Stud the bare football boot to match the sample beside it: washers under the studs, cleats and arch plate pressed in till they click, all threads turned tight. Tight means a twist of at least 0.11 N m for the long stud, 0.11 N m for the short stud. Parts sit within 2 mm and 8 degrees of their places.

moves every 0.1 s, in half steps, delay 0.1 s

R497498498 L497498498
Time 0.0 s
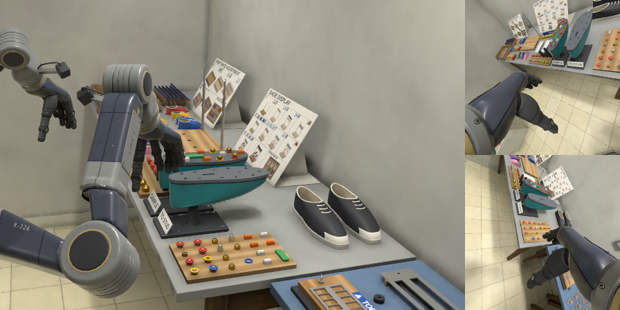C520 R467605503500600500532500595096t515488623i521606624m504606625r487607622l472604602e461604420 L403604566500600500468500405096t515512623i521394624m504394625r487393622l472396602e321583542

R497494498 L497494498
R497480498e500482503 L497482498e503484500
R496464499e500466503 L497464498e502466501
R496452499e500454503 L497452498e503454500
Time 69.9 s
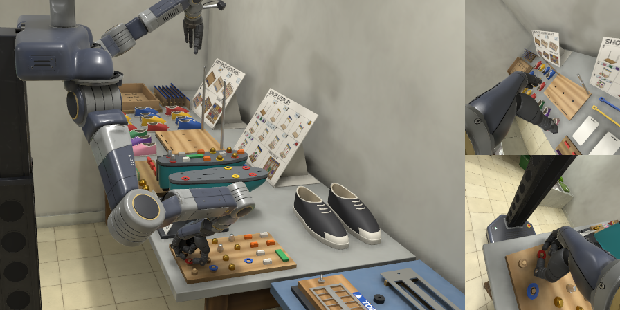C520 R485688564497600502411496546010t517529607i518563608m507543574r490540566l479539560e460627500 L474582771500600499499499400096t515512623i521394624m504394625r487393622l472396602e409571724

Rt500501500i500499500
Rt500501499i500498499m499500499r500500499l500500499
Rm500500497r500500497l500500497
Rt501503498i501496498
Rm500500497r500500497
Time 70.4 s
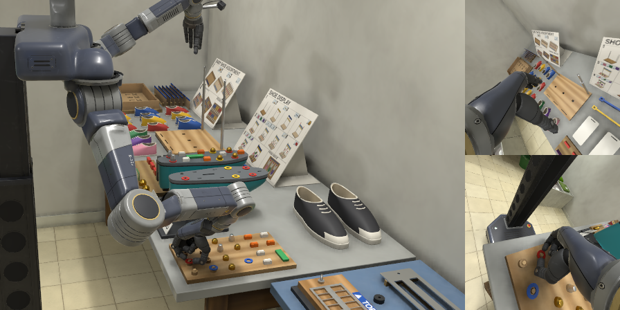C520 R485688564497600502411496546009t517529607i518562608m506543573r490540565l479539558e460627500 L474582771500600499499499400096t515512623i521394624m504394625r487393622l472396602e409571724

Rt500503499m500500497r500500497l500501498
Rm500500497
R498498499
R498488499r500501499l500500499
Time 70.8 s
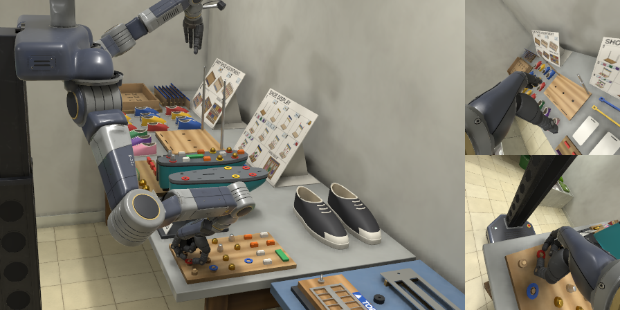C520 R485688564497600502411496546008t518530607i518562608m506544569r490540561l478540555e460627500 L474582771500600499499499400096t515512623i521394624m504394625r487393622l472396602e409571724

R499476502
R496466512500504500500e512488497
R494456523500508500500
R491440540500512500500
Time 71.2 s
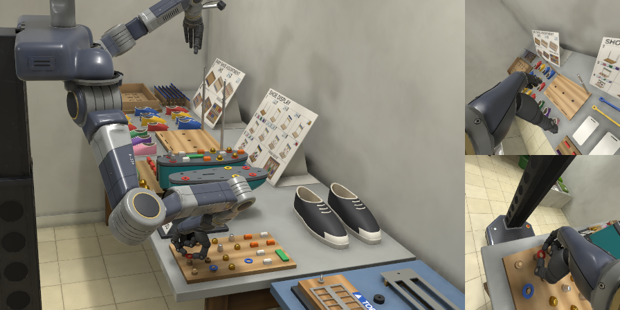C520 R485684565497600502412496547008t518530607i518562608m507543568r490541560l478540555e461625500 L474582771500600499499499400096t515512623i521394624m504394625r487393622l472396602e409572724

R488426558500516500500
R485418566500518500500
R487414567500520500500e538488520
R487414567500520500500e544482521
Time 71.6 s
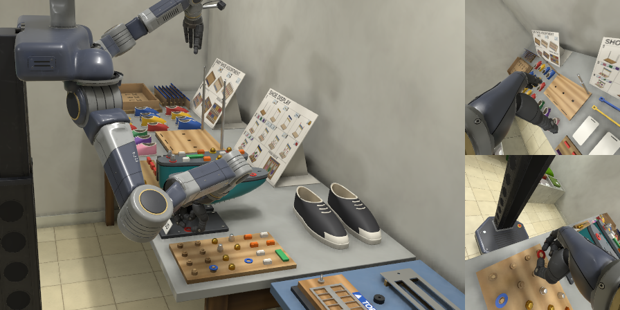C520 R483669577497600502418497556008t518530607i518562608m507543568r490541560l478540555e465624502 L474582771500600499499499400096t515512623i521394624m504394625r487393622l472396602e409571724

R486416568502520501500e549482528
R484426577502518501500e554484538
R483438586500516500500e560484550
R480460596500510500500e563484567
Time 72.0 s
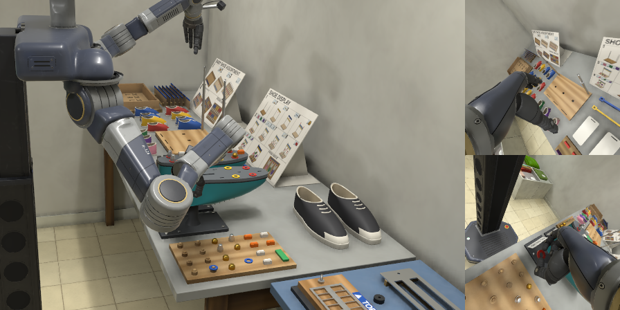C520 R480651593497600502426497568008t518530607i518562608m507543568r490541560l478540555e476620508 L474582771500600499499499400096t515512623i521394624m504394625r487393622l472396602e409572724

R478482603e559488579
R481496602503502500500e550492585
R483502593e539494580
R484502570e527494566
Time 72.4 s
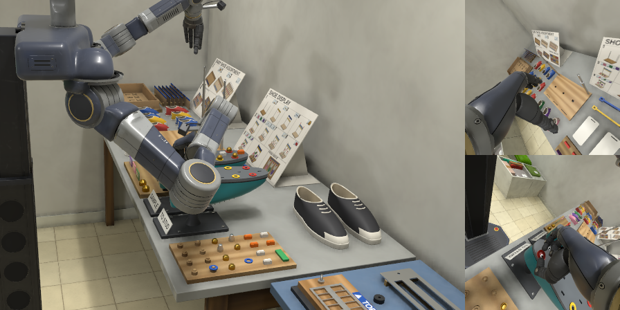C520 R476645615497600502430497571008t517530607i518562608m507543568r490541560l478540555e489617525 L474583771500600499499499400096t515512623i521394624m504394625r487393622l472396602e409571724

R490502545
R496502519
hold
R500500497
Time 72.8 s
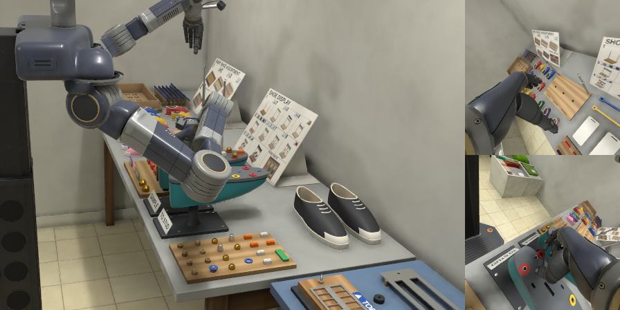C520 R474646626497600502430497571008t517530607i518562608m507543568r490541560l478540555e493616535 L474583771500600499499499400096t515512623i521394624m504394625r487393622l472396602e409571724

hold
hold
hold
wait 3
R500512497
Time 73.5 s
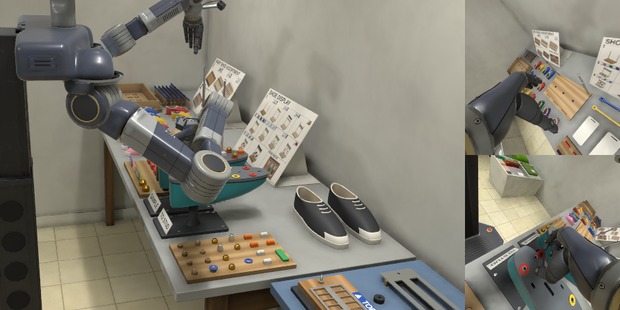C520 R474646626498600503430496571008t517530607i518562608m507543568r490541560l478540555e493616535 L474583771500600499499499400096t515512623i521394624m504394625r487393622l472396602e409571724

R500522497
R500524497
R500520497
R500516497
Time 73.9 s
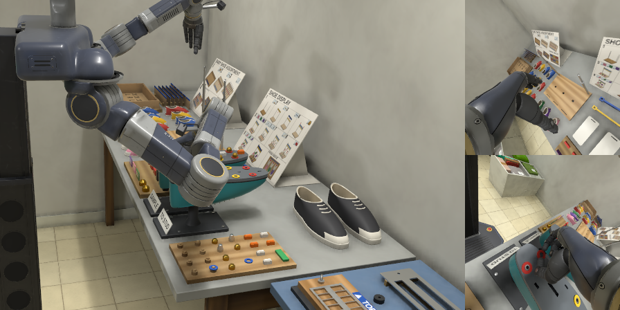C520 R474650626497600503430496571008t517530607i518562608m507543568r490541560l478540555e492618534 L474583771500600499499499400096t515512623i521394624m504394625r487393622l472396602e409571724

R500512497
R498506499
R498502499
hold
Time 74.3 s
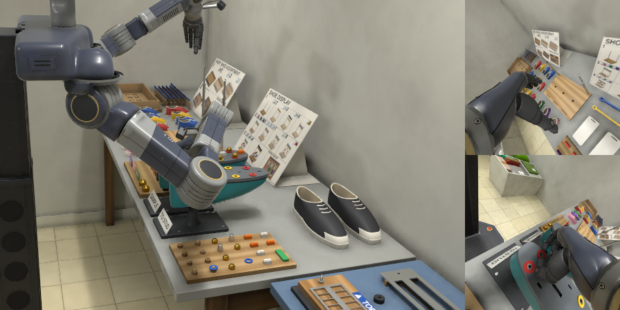C520 R474652626498600503430496571008t517530607i518562608m507543568r490541560l478540555e491620534 L474582771500600499499499400096t515512623i521394624m504394625r487393622l472396602e409571724

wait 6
Rt500501499i500497499
Rt500501500i500499500
Rt500499500i500501500
Rt500497500i500503500
Rt500495501i500505500
Rt499494501i499506500m500500501r500500501l500500501
Rt499494501m500500504r500500502l500499502
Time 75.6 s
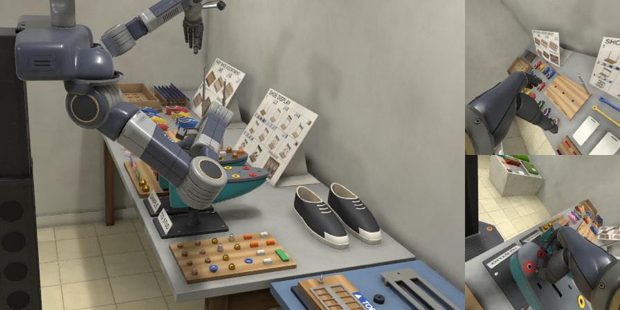C520 R474652626498600503430496571011t518528606i518565608m507543568r490541560l478540555e491620534 L474583771500600499499499400096t515512623i521394624m504394625r487393622l472396602e409571724

Rt499495500m500500505r500499503l501499504
Rr500499503l501499503
Rm500500503r500499503
R498490496l500500502
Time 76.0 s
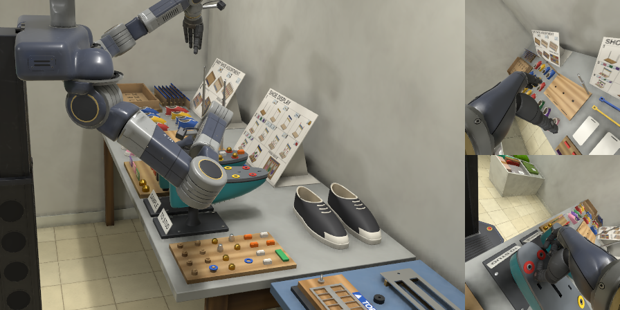C520 R474652626498600503430497571019t517523606i517569608m507543573r490540564l479539558e491620534 L474583771500600499499499400096t515512623i521394624m504394625r487393622l472396602e409571724

R498474496r500500502
R504464491500498500500t500502500
R518462478500494500500e513474492
R538468461500492500500
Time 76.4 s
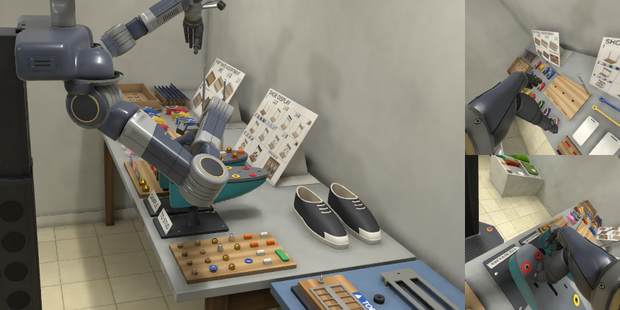C520 R475648626498600502430497571019t516522607i517569608m507543574r490540566l479539560e492618534 L474583771500600499499499400096t515512623i521394624m504394625r487393622l472396602e409571724

R559482439500490500500t500502500
R573490425502488501500
R577494420500488503500e492484460
R577502423499486502500
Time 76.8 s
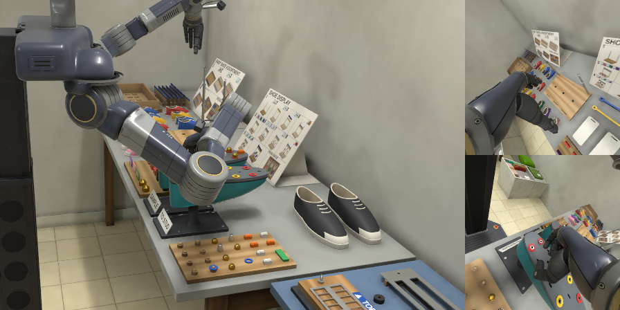C520 R487643614497600503425496566017t517525606i517569608m507543574r490540566l479539560e492615527 L474583771500600499499499400096t515512623i521394624m504394625r487393622l472396602e409572724

R577520430500486500500
R568544446500486500500
R552574468500484500500e501510513
R539596486498486499500e504514525
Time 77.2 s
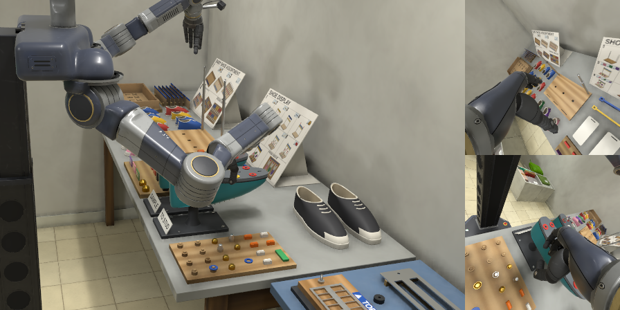C520 R503648600496600503418495558016t517525607i517569608m507543574r490540566l479539560e490613522 L474582771500600499499499400096t515512623i521394624m504394625r487393622l472396602e409571724

R534606497498488499500e504520535
R526604501500488500500e504522542
R520598502500488500500e504520542
R516584499500492497500e502518536
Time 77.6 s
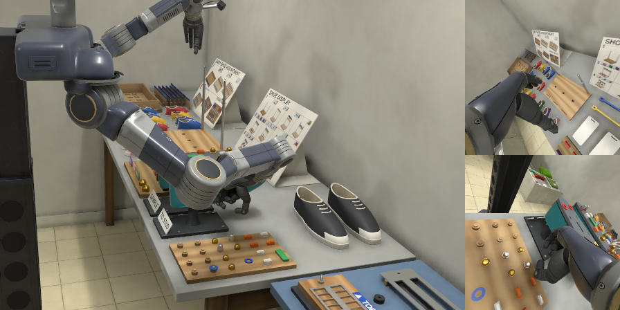C520 R511670598495600503413494549016t517525607i517569608m507543574r490540566l479539560e491617529 L474582771500600499499499400096t515512623i521394624m504394625r487393622l472396602e409571724

R508562499e499516526
R501536498e498510516
R497514498
hold
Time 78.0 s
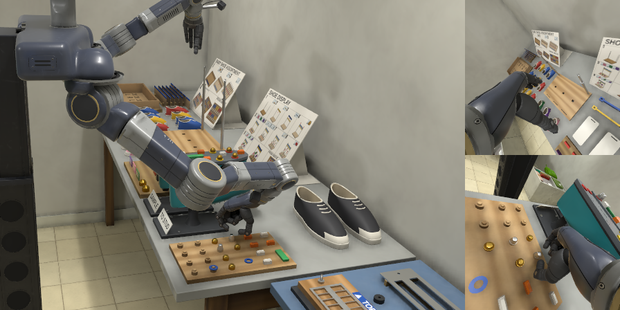C520 R513684599495600502411495546016t517525607i517569608m507543574r490540566l479539560e490621534 L474582771500600499499499400096t515512623i521394624m504394625r487393622l472396602e409571724

hold
hold
hold
hold
R498498499
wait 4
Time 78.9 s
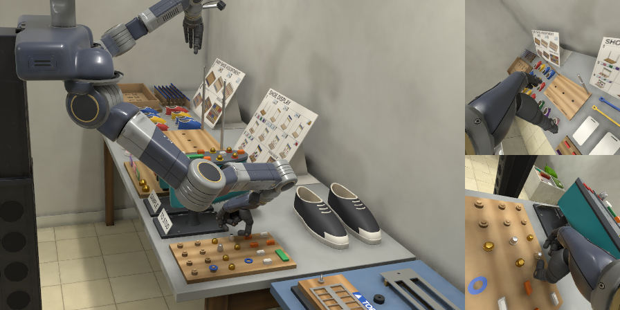C520 R513684599496600502411495546016t517525607i517569608m507543574r490540566l479539560e490621534 L474582771500600499499499400096t515512623i521394624m504394625r487393622l472396602e409571724

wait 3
R494508501
R493518503502498501500
R494520501
R497518498500500500500
R497516498
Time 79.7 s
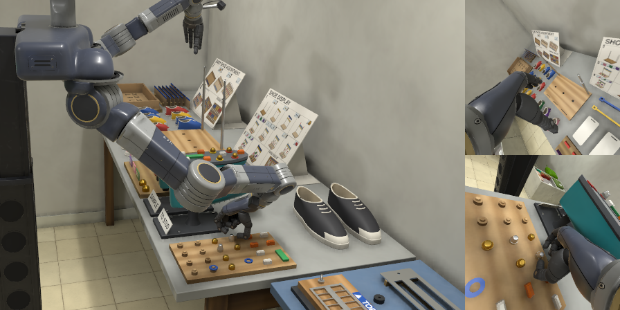C520 R512687599495600503411494545016t517525607i517569608m507543574r490540566l479539560e490622535 L474582771500600499499499400096t515512623i521394624m504394625r487393622l472396602e409571724

R498514499
R498508499
hold
hold
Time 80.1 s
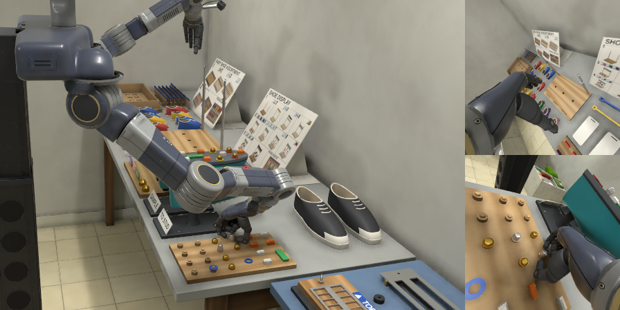C520 R512690599495600502411495545016t517525607i517569608m507543574r490540566l479539560e489623536 L474582771500600499499499400096t515512623i521394624m504394625r487393622l472396602e409571724

Rt501503500i501495500
Rt501504500
Ri501494500
Rt500503500i500494500
Ri500495500
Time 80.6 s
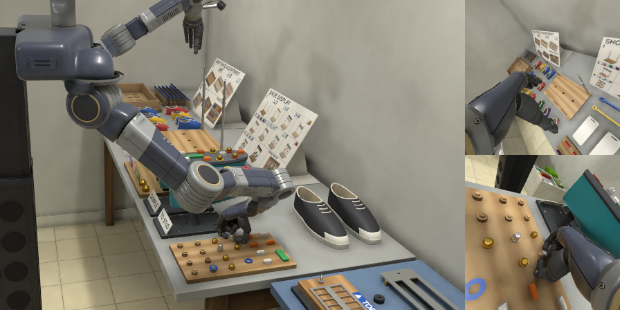C520 R512690599495600502411495546011t517528607i518564608m507543574r490540566l479539560e489623536 L474582771500600499499499400096t515512623i521394624m504394625r487393622l472396602e409571724

Rt500502500i500494500
Rt500503500i500499500
Rt501501499i501497498m500500499r500500499l500500499
Rt501505497i502494496m500500497r500500497l500500497
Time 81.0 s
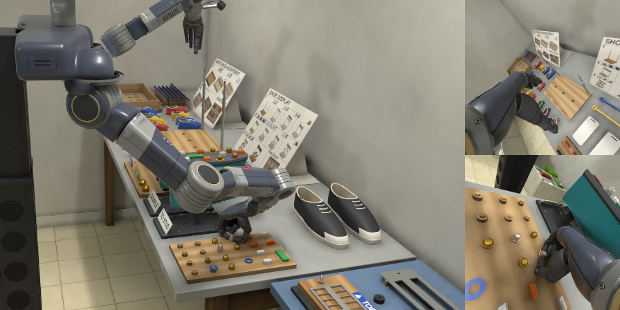C520 R512690599495600502411495546006t517530607i518560609m507543574r490540566l479539560e489623536 L474582771500600499499499400096t515512623i521394624m504394625r487393622l472396602e409571724

Rt501508495i502490494l501500497
Rt500508496i501492495m500500497r500500497
Rt500509496i501490495m500500497r500500497l501501497
Rt500508496m500500497
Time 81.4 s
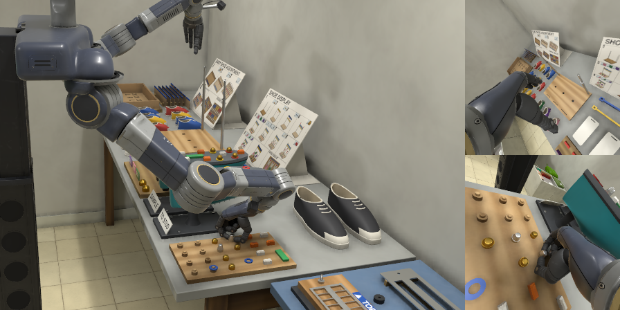C520 R512690599495600502411495545005t518532606i518559608m507543571r491540563l479539557e489623536 L474583771500600499499499400096t515512623i521394624m504394625r487393622l472396602e409571724

Ri502489495m500500497r500500497
Rm500500497r500500497l500500498
hold
R500488497m500500497r499501497l500500498
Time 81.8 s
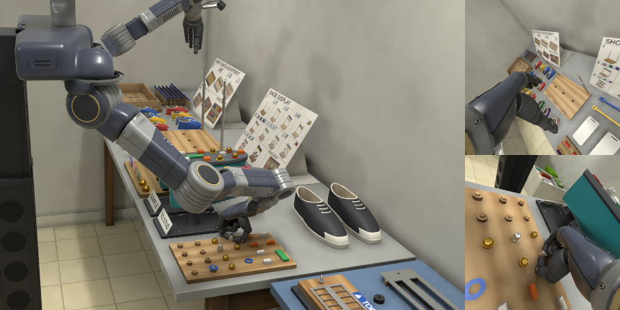C520 R512690599495600502411495546004t518532606i518559608m507543567r491540560l479540554e489623536 L474582771500600499499499400096t515512623i521394624m504394625r487393622l472396602e409571724

R498476496
R495466497500494500500
R493456495500488500500m500501498r500501499l500501499
R490436493500480500500e518470496
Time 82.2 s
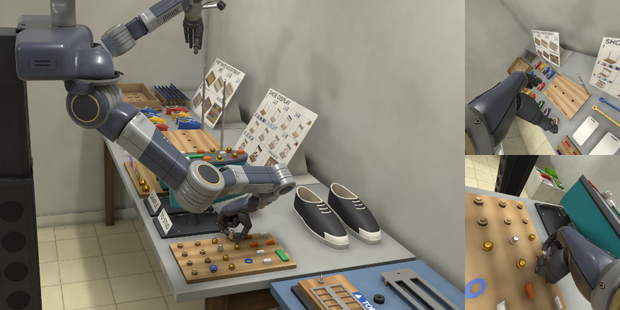C520 R512686599495600502410495544004t518532607i518559608m507543565r490541557l479540552e490622535 L474582771500600499499499400096t515512623i521394624m504394625r487393622l472396602e409571724

R485418490500472500500e523460495
R482406487500464500500m500501499r500502499l500501499e523456499
R480400486500462500500e528444503
R479398488499462502500e533420502
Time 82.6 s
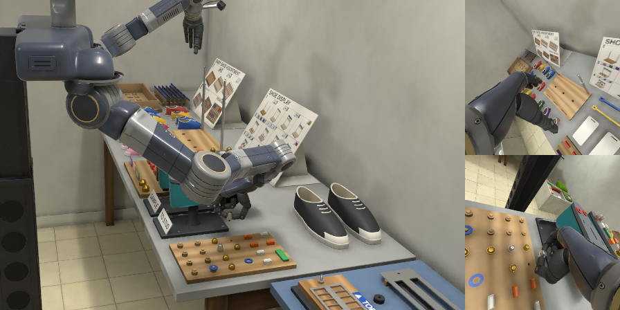C520 R510669597495600501403495525005t518532607i518559608m507545563r490542556l478541551e494615533 L474582771500600499499499400096t515512623i521394624m504394625r487393622l472396602e409571724

R478400489499460502500e535400503
R470404498500458503500e533392516
R457412511500456503500e525394527
R440438533500454500500e520406551
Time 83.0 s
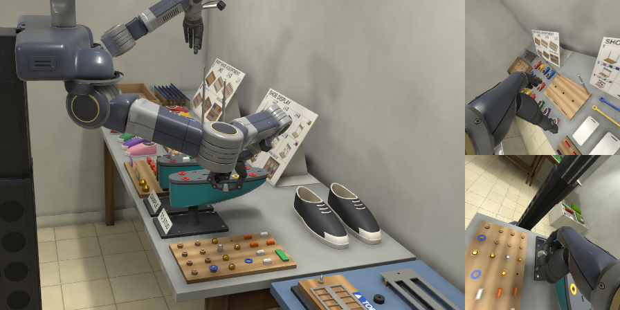C520 R505648596495600500400495495005t518532607i518559608m507545562r490543556l478542551e501595534 L474583771500600499499499400096t515512623i521394624m504394625r487393622l472396602e409572724

R424468551500456500500e513438571
R417488561499460502500e509476580
R419498562499462502500e504498587
R427508558500464500500e498508585
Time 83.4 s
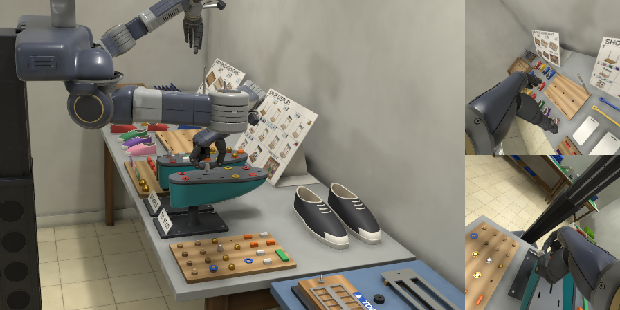C520 R490639606495600498407495463005t518532607i518559608m507545562r490543556l478542551e504580547 L474582771500600499499499400096t515512623i521394624m504394625r487393622l472396602e409571724

R436516548502470501500e494512577
R461526526502482501500e495514545
R484528508
R498518499
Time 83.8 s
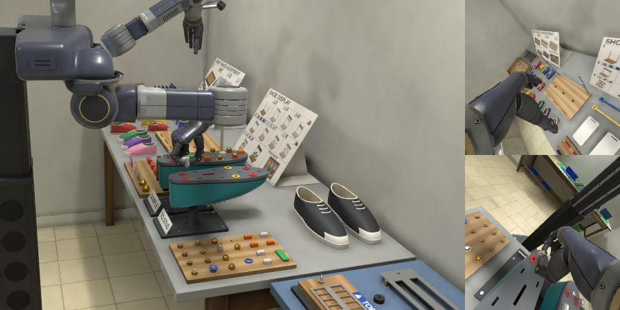C520 R477642617496600496418494444005t518532607i518559608m507545562r490543556l478542551e503582562 L474583771500600499499499400096t515512623i521394624m504394625r487393622l472396602e409571724

R501506496
R500500497
hold
hold
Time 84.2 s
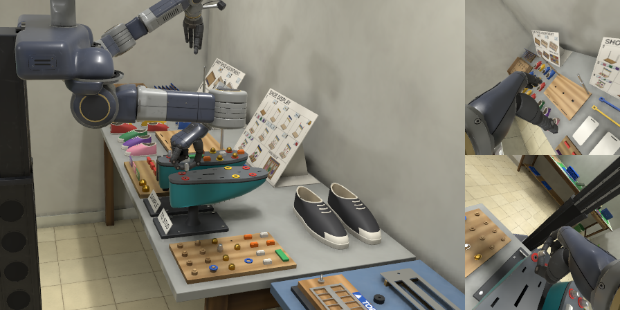C520 R477645617495600497418494444005t518532607i518559608m507545562r490543556l478542551e503584562 L474582771500600499499499400096t515512623i521394624m504394625r487393622l472396602e409571724

hold
hold
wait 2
R497516498502500497500
R495530497503500495500
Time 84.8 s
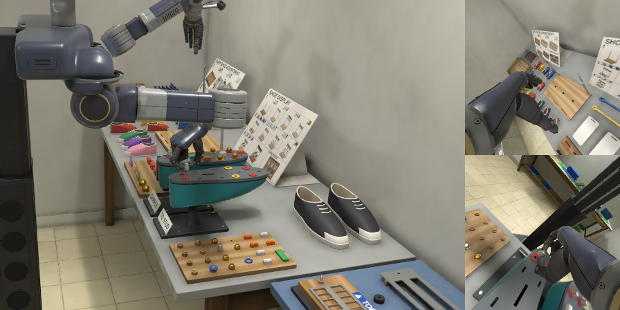C520 R477645617495600497418494444005t518532607i518559608m507545562r490543556l478542551e503584562 L474583771500600499499499400096t515512623i521394624m504394625r487393622l472396602e409571724

R498524496502496497500
R498510496501492498500
R497502498500482500500
R497500498500472500500e496492527
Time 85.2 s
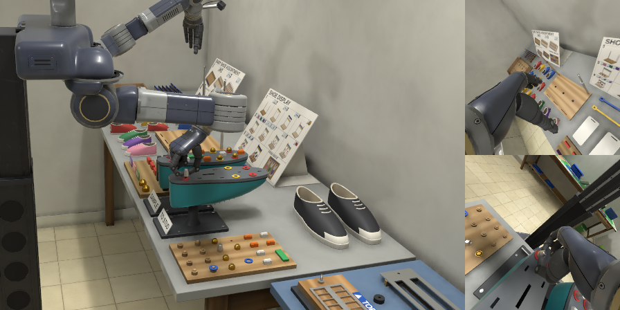C520 R476650617498600498419497441005t518532607i518559608m507545562r490543556l478542551e503586563 L474582771500600499499499400096t515512623i521394624m504394625r487393622l472396602e409571724

R498502496500466500500e495474531
R498502496500464500500e494470535
R498500496500462500500
R498500496500464500500e493492527
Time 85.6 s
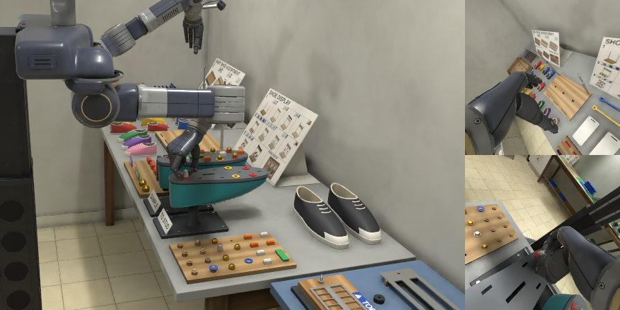C520 R476650617498600497435497424005t518532607i518559608m507545562r490543556l478542551e502582569 L474583771500600499499499400096t515512623i521394624m504394625r487393622l472396602e409571724

R500500497500470500500
R500502497500476500500e493480520
R498502496501486498500
R498500496e497484508
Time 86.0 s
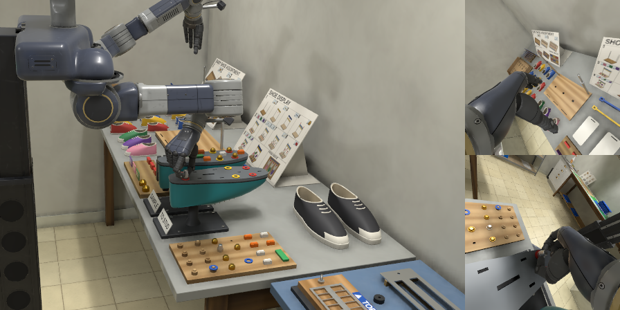C520 R476651616498600497455497411005t518532607i518559608m507545562r490543556l478542551e501579573 L474583771500600499499499400096t515512623i521394624m504394625r487393622l472396602e409572724

R500500497500500500500e497486508
Re498498506
hold
hold
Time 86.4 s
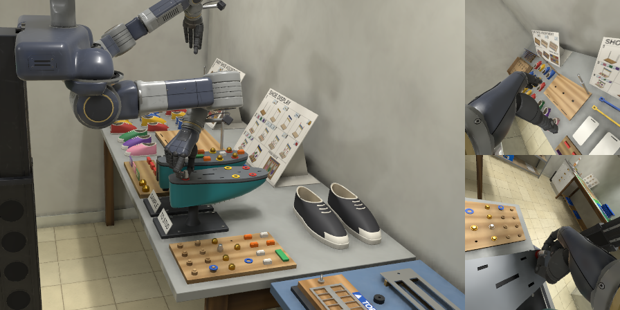C520 R476651616499600497457497410005t518532607i518559608m507545562r490543556l478542551e500577574 L474582771500600499499499400096t515512623i521394624m504394625r487393622l472396602e409571724

hold
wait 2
Re502522497
Re506538492
R500500497500510500500e504538488
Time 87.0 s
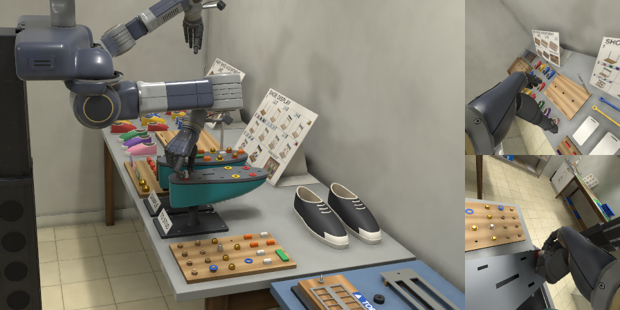C520 R476651616499600497457497410005t518532607i518559608m507545562r490543556l478542551e501579574 L474582771500600499499499400096t515512623i521394624m504394625r487393622l472396602e409571724

R500500497499536502500e506530477
R501500498498564503500
R501500498498588503500e512516442
R501500498500602500500
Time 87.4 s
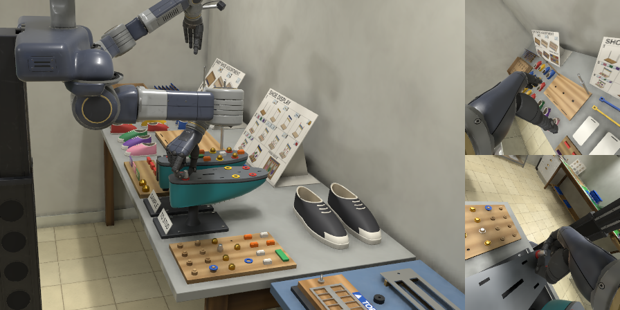C520 R476651617497600496435495424005t517532606i518560609m507545562r490543556l478542551e502586568 L474583771500600499499499400096t515512623i521394624m504394625r487393622l472396602e409572724

R501500498500608500500e508516403
R502500497502612501500e502512391
R502500497502612501500
R501500496500612500500e483504382
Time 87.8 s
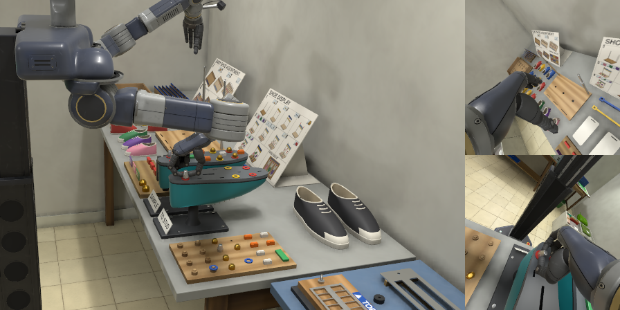C520 R477651617495600499400495493005t517532606i518560609m507545562r490543556l478542551e504588548 L474583771500600499499499400096t515512623i521394624m504394625r487393622l472396602e409571724

R501500496500612500500e475488387
R501500496501610498500
R501500496503602500500e471460420
R501500496503592500500
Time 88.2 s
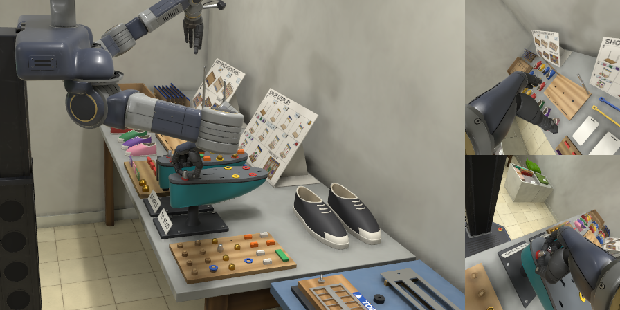C520 R477651617497600503427496569005t517532606i518560609m507545562r490543556l478542551e499586525 L474582771500600499499499400096t515512623i521394624m504394625r487393622l472396602e409571724

R499500494500572500500
R498500496500552500500e494428498
R498500496500540500500
R498500496501536498500
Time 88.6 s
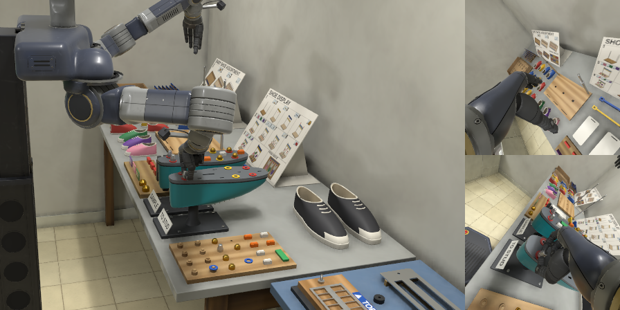C520 R478651617499600504474496596005t517532606i518560609m507545562r490543556l478542551e496572519 L474583771500600499499499400096t515512623i521394624m504394625r487393622l472396602e409571724

R496500495501536498500e498466513
R495500497502536501500e500536480
R495502494500548503500e499604460
R496500495500562500500
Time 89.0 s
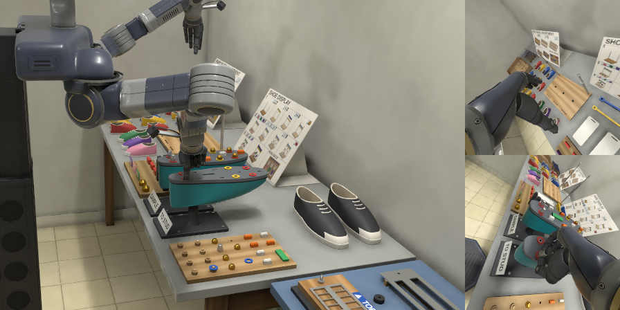C520 R478651617500600505501495600005t517532606i518560609m507545562r490543556l478542551e495566520 L474583771500600499499499400096t515512623i521394624m504394625r487393622l472396602e409572724

R498500496500568500500
R498498496501566498500
R498498496501562498500
R497498498500540500500
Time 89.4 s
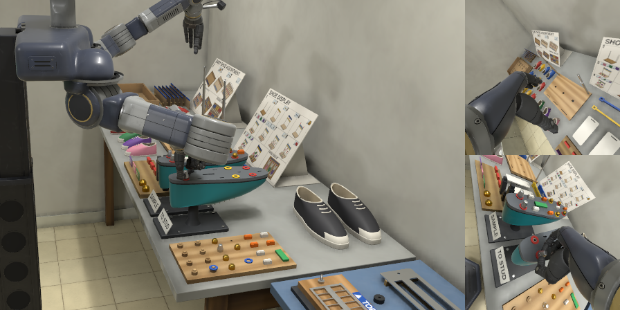C520 R478651616502600505546495589005t517532606i518560609m507545562r490543556l478542551e495591518 L474582771500600499499499400096t515512623i521394624m504394625r487393622l472396602e409572724

R498498499500516500500
hold
hold
R498500499498494499500t501506497i502490494
